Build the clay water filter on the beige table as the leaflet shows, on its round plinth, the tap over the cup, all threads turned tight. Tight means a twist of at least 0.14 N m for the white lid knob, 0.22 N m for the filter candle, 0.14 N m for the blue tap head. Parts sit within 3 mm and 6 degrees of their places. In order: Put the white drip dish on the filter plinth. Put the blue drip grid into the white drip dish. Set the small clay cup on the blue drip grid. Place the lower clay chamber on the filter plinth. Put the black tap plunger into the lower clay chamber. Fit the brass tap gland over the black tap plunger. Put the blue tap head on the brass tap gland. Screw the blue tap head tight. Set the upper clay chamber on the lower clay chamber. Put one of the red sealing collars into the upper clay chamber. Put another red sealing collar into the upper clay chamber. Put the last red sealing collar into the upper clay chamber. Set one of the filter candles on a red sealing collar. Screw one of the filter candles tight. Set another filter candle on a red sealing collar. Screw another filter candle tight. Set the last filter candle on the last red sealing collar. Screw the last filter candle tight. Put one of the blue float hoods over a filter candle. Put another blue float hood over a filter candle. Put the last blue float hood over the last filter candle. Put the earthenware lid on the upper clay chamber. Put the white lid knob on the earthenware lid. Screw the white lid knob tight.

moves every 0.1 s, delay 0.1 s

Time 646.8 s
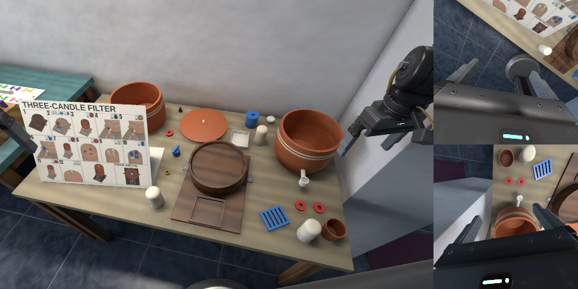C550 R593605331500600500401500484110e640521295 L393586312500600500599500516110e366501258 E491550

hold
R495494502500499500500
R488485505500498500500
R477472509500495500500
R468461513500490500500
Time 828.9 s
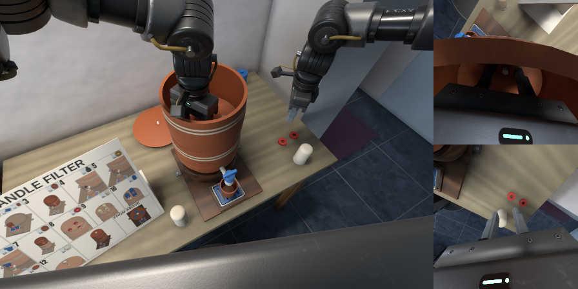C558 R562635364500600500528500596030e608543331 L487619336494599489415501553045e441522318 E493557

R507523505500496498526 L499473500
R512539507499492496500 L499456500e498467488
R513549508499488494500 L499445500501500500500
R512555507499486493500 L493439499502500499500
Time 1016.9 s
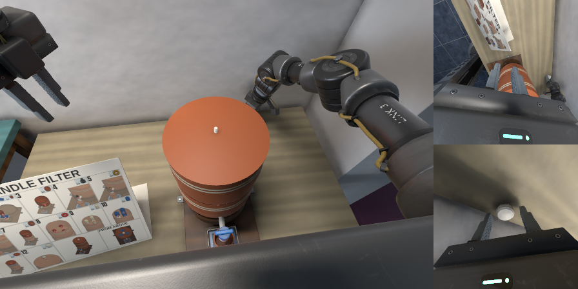C558 R535676398480597515440500420058e568576337 L437565306500600500536500593024e383486271 E493557

hold
R500500500
R500499500500500500475
hold
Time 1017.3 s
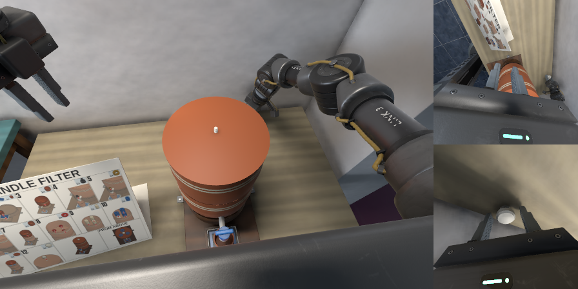C558 R535677398480597515440500420058e567578336 L437565306500600500536500593024e383486272 E493557

hold
hold
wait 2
R500495500500500500496
R500488500
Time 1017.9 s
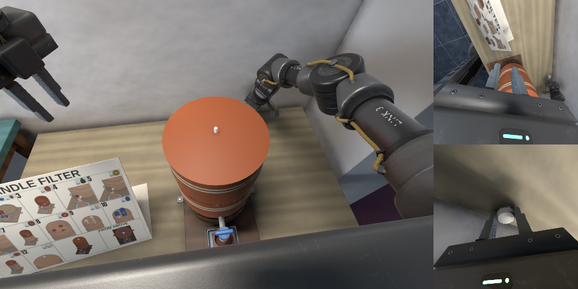C558 R535677398480597515440500420037e567578336 L437565306500600500536500593024e383486272 E493557

R500475500e514476506
R500462500
R500448500
R500440499
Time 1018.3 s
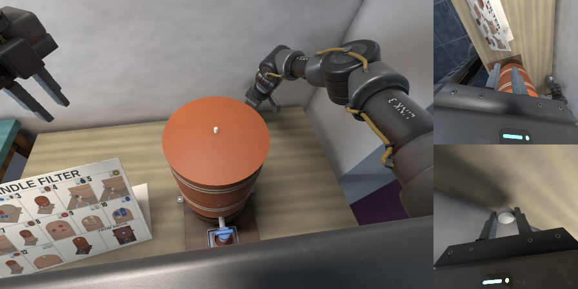C558 R535668398480597515440500420037e572570338 L437566306500600500536500593024e383486271 E493557

R500436500
R500435500e513453500
R500435500
R499434499
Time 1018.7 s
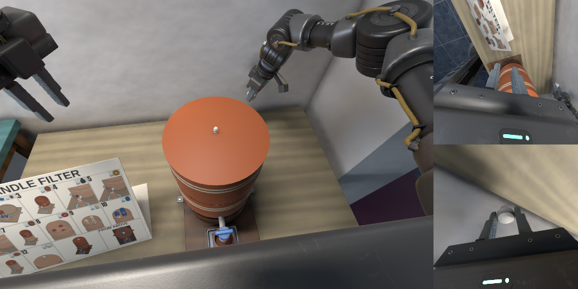C558 R535644399480597515440500420037e580552339 L436565306500600500536500593024e383486272 E493557

R499435498500499499500
R498435496500495499500
R497439492501486496500
R496443488502475493500e491454491
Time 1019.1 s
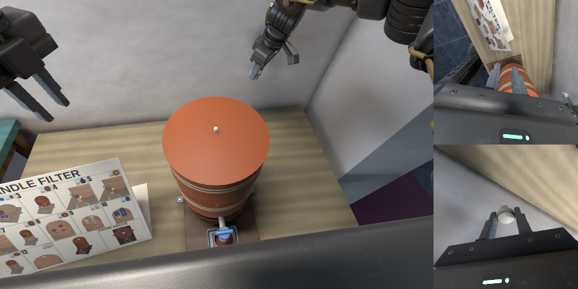C558 R534618398481597515442501419037e582535338 L437565306500600500536500593024e383486272 E493557

R494451485503467491500
R494458484503464490500
R493464481502463490500
R492466479501462491500
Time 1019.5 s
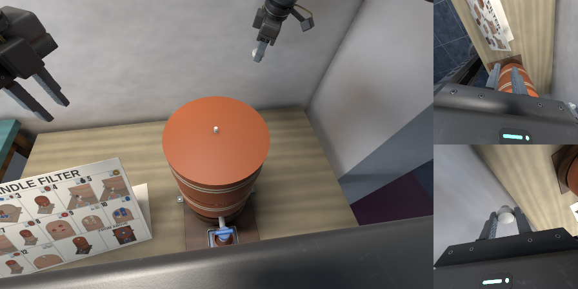C557 R532597392486598512479509403037e579519334 L437565306500600500536500593024e383486272 E493557

R491469476501462492500
R490470474501462492500
R489473471500462492500e486468484
R488476469499462492500e485469483
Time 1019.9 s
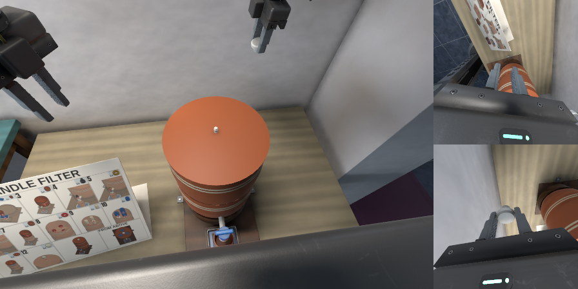C558 R529585383492599509532511406037e574506329 L437565306500600500536500593024e383486271 E493557

R487479467498462493500e485471483
R486482465498462493500
R486485465497462494500
R485487464496462494500
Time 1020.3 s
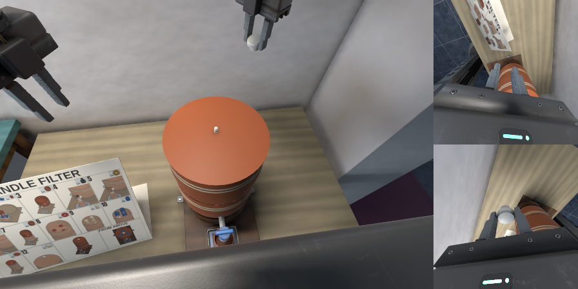C557 R524576370499600505575504434037e569494322 L437566306500600500536500593024e383486272 E493557

R485489463495462494500
R485491463495462495500
R485492462495462496500
R485493462494462496500
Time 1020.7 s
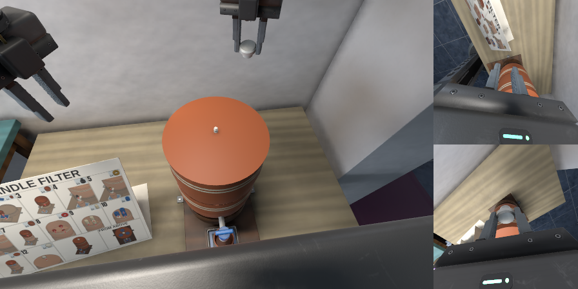C558 R518572356506600500598494482037e563487316 L437566306500600500536500593024e383486272 E493557

R485494462493463496500e481484482
R485495462493463496500
R485494462492462497500
R485494462491462497500
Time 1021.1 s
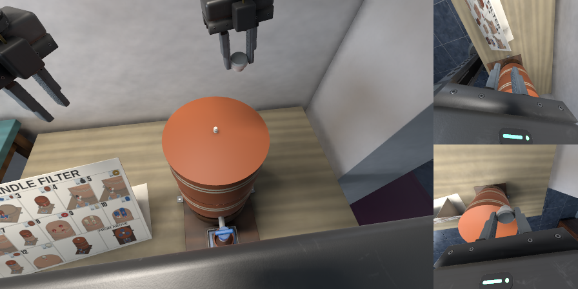C558 R512569340513599497593489534037e557480309 L437565306500600500536500593024e383486272 E493557

R485494463491463497500
R484495461490463498500
R482498458490466498500
R482502456491470499500
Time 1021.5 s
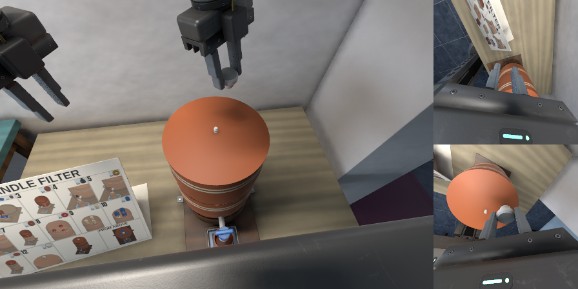C558 R506567325519598493563493577037e549476302 L437565306500600500536500593024e383486272 E493557

R487511467494480499500e486499494
R493518482496490500500
R498516495
hold
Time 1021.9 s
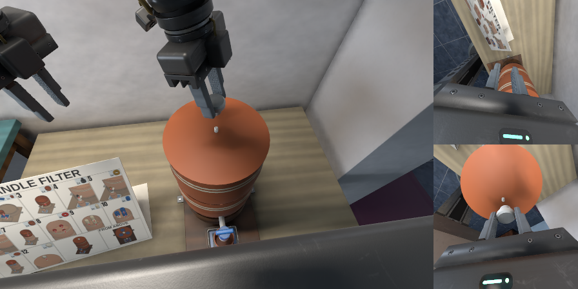C557 R501571312524597491537499593037e544475300 L437565306500600500536499593024e384486272 E493557

hold
hold
hold
R500500499
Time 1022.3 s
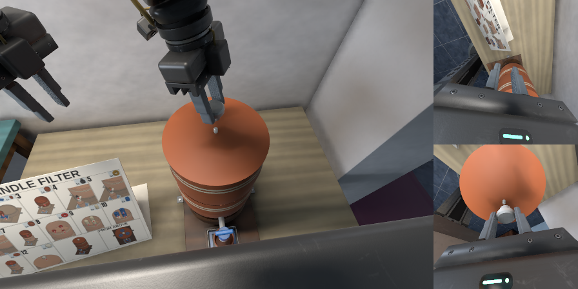C558 R501573312523597490537501593037e544476300 L436566306500600500536500593024e383486271 E493557

hold
hold
hold
hold
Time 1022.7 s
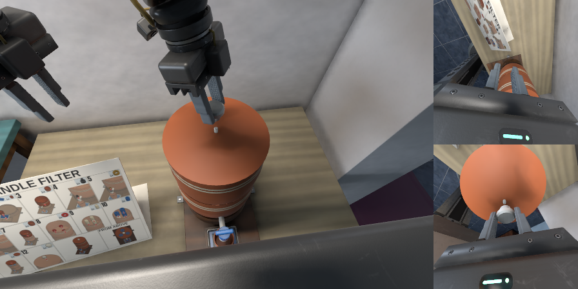C558 R501573312523597490537500593037e544476300 L437566306500600500536500593024e383486271 E493557

R501506499
R502513499
R502516499
R502513500501500500500
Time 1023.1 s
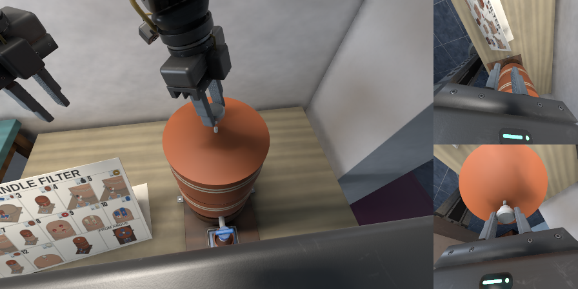C557 R501575312523597490537500593037e544477302 L437566306500600500536500593024e383486272 E493557

R501508499
hold
hold
hold
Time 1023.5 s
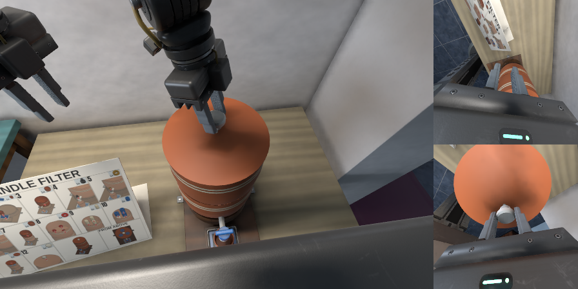C558 R502579311523597491537500593037e543479304 L437566306500600500536500593024e383486272 E493557

hold
R500503501
R500506501
R501509500
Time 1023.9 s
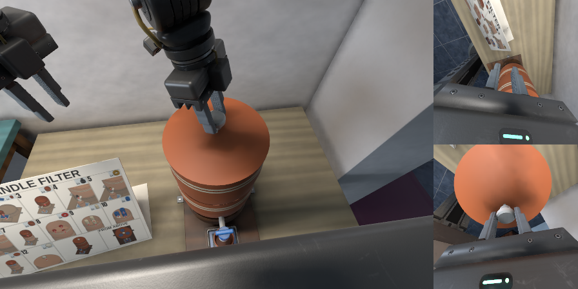C558 R502579311523597491537500593037e543479304 L437566306500600500536500593024e383486272 E493557

R501508500
R500507501
hold
hold
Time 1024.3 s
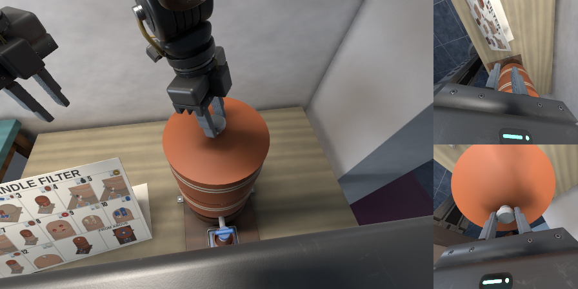C557 R502582311523597491537500593037e542481306 L437566306500600500536500593024e383486272 E493557

R500501501500499500510
hold
hold
hold
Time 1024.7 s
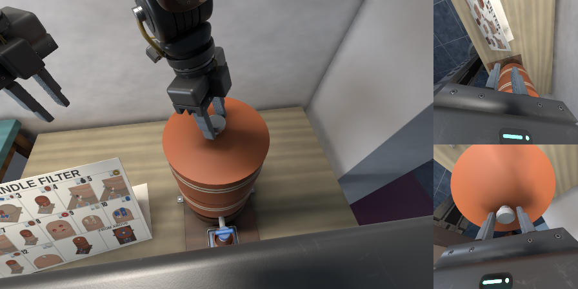C557 R502582312523597491536500593047e542481306 L437566306500600500536500593024e383486272 E493557

R500499499500500501500
R500500499503500507500
R500500500505500513500
R501500501506500516500
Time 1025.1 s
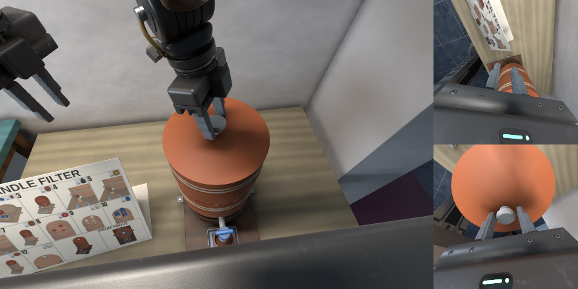C557 R502582312520598492536500593047e544481306 L437566306500600500536500593024e384486272 E493557

R501500501506500516500
R500500500504500511500
hold
hold
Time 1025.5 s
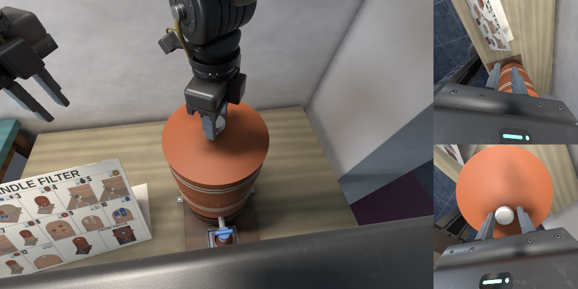C558 R502582312500600500536500593047e557480309 L436565306500600500536500593024e383486271 E493557

R499500500500500500486
R500500500
hold
hold
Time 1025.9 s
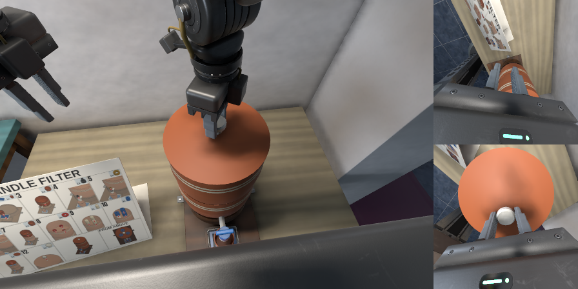C557 R502582312500600500536500593037e558481309 L437566306501600500536500593024e384486272 E493557

hold
hold
R501500500500524500500e499499499
R501500500500547500500
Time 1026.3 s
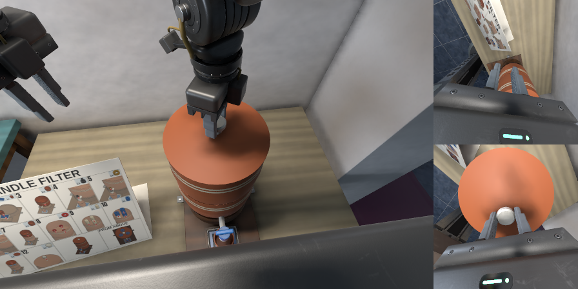C557 R502582312500600500538500592037e558481309 L437566306500600500536500593024e383486272 E493557

R501500500500559499500
R501500500500560499500e501504503
R500500499500560500500
R500500499500560500500e501503503
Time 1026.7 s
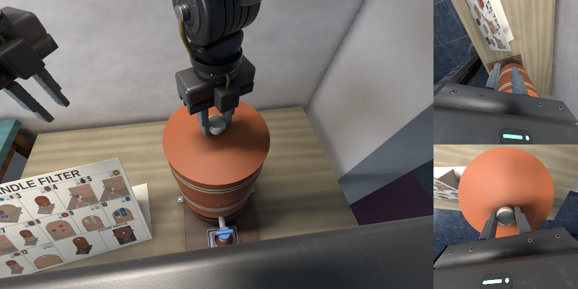C558 R502582312500600500593500538037e558481310 L437565306500600500536500593024e383486271 E493557

R500500499500560500500
R500500499500560500500
R500500499499561500500e501504504
R499500499499561500500
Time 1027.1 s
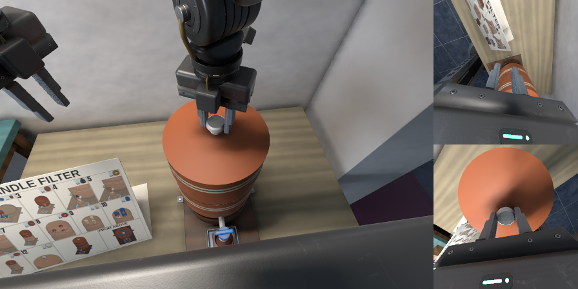C558 R502582312500600500591500458037e559483312 L437565306500600500536500593024e383486271 E493557

R499500500500561500500
R499500500500561500500e500504504
R499500500499561500500
R499500500500561500500e501503503
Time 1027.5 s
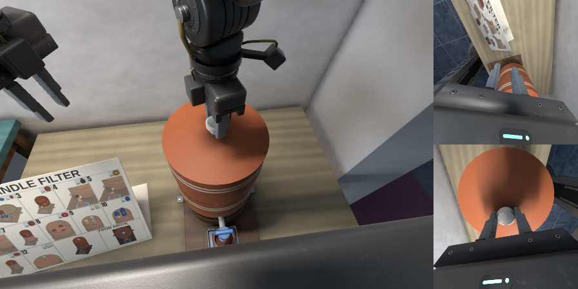C557 R502583312500600500530500405037e559485314 L436566306500600500536500593024e383486272 E493557

R500500500500561500500
R500500500499557500500
R500500501499538500500e501502502
hold
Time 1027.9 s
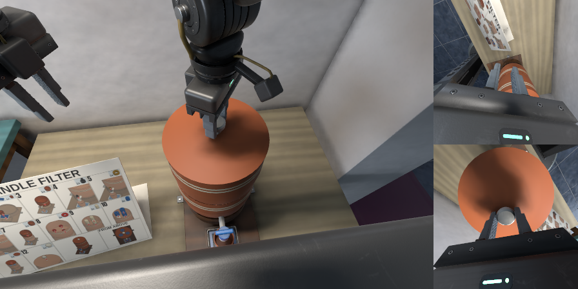C557 R502582311500600500453500412037e560486315 L437565306500600500536500593024e383486272 E493557

R500500500500503500500
hold
hold
hold
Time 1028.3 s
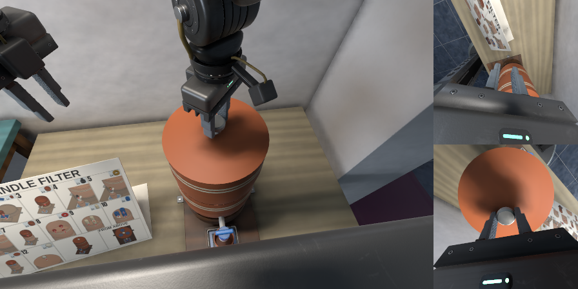C558 R502583312500600500448500415037e559486315 L437566306500600500536500593024e383486271 E493557

R500500500500500500510
hold
hold
hold
R500500500500487500500
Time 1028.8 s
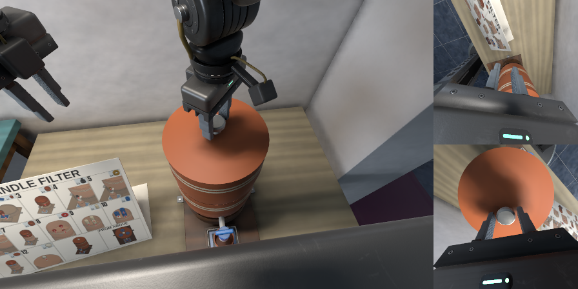C558 R502583312500600500448500415047e559486315 L437566306500600500536500593024e383486272 E493557

R500500500500463500500
R500500500500444500500e500497497
R500500500500438500500
R500500499500437500500e499495495
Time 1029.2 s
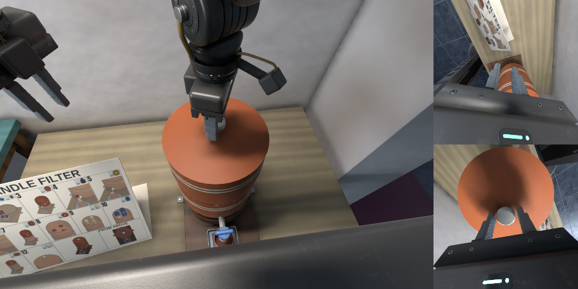C558 R502583312500600500487500401047e559486315 L437565306500600500536500593024e383486272 E493557

R500500499500436500500
R500500500500435500500e499494495
R500500500500436500500
R500499500500435500500
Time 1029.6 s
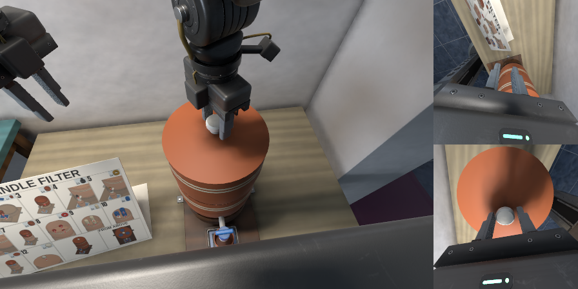C557 R502583312500600500568500426047e559484313 L437565306500600500536500593024e383486272 E493557

R500500500500436500500e499495495
R500500500500436500500
R500500500500436500500
R500499500500435500500e499495495
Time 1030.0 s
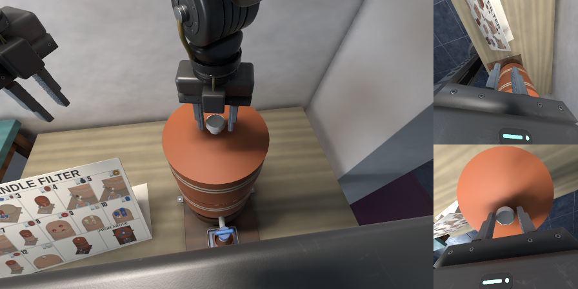C558 R502583312500600500600500506047e558482311 L437565306500600500536500593024e383486272 E493557

R500500500500435501500
R500500500500436501500e499495495
R501500500500436500500
R500499500500436500500
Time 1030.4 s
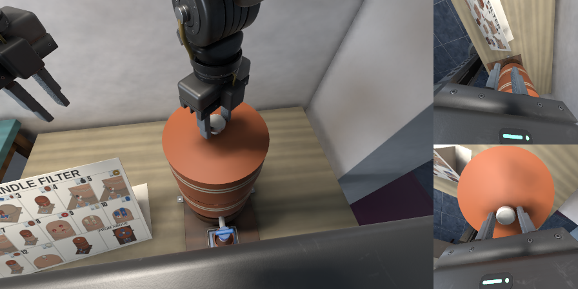C558 R502583312500600500559500581047e558481310 L437565306500600500536500593024e383486272 E493557

R500500500500435500500e498496494
R500500500500436500500
R500500500500436500500
R500500499500435500500e498496495
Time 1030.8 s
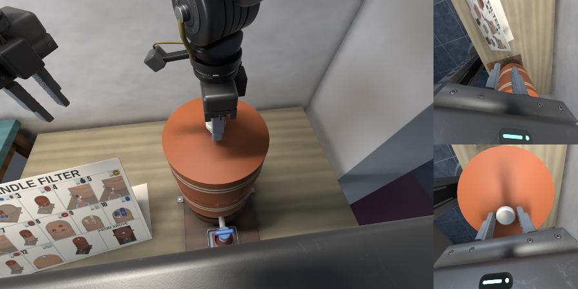C558 R502582312500600500475500597047e557479307 L437565306500600500536500593024e383486271 E493557

R500500500500436500500
R500500500500436500500e497495494
R500499500500436500500
R500500500500448500486
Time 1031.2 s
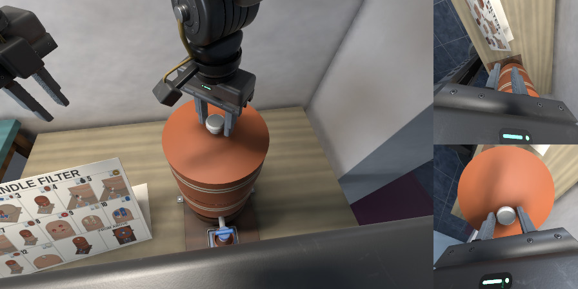C558 R502582312500600500409500543047e556477305 L437565306500600500536500593024e383486271 E493557

R500500500500472500500
hold
hold
hold
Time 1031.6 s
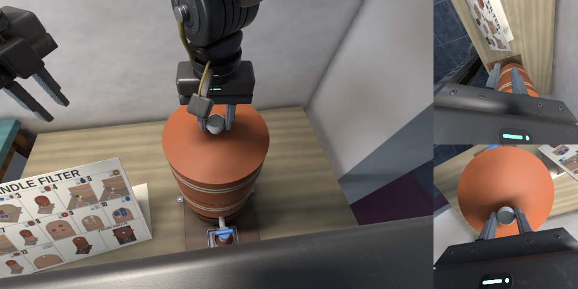C557 R502583312500600500400500496037e556477305 L437565306500600500536500593024e383486272 E493557

hold
R501500500500514500500e500499499
R501500500500537500500
R501500500500556500500
R501500500500563500500e503503505
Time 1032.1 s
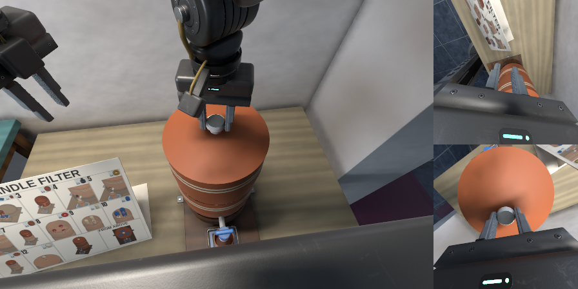C557 R502583312500600500402500518036e556477305 L437565306500600500536500593024e383486272 E493557

R501500500500565500500
R501500500500564500500e502503504
R500500500500565500500
R500500499500565500500e502503504
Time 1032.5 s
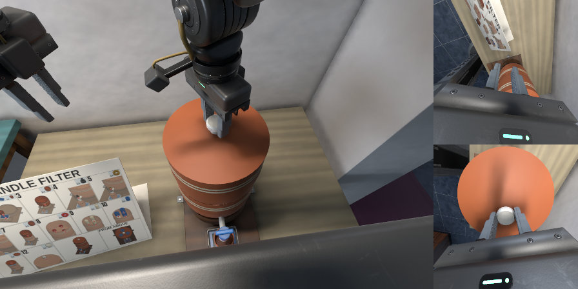C557 R502583312500600500450500587036e557479307 L437566306500600500536500593024e383486272 E493557

R500500499500564500500
R500500499500564500500
R500500499500565500500e502503504
R501500499500565500500
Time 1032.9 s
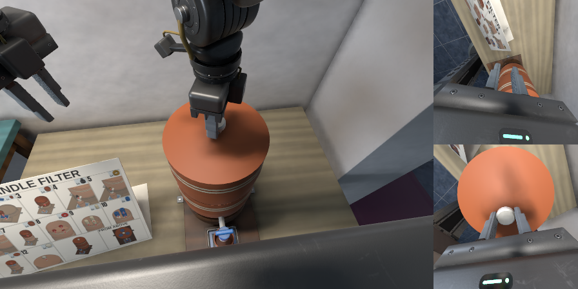C558 R502583312500600500535500594036e558480309 L437566306500600500536500593024e383486271 E493557

R501500499500564500500
R500500499500564500500e502504504
R500500500500565500500
R500500499500565500500e501503503
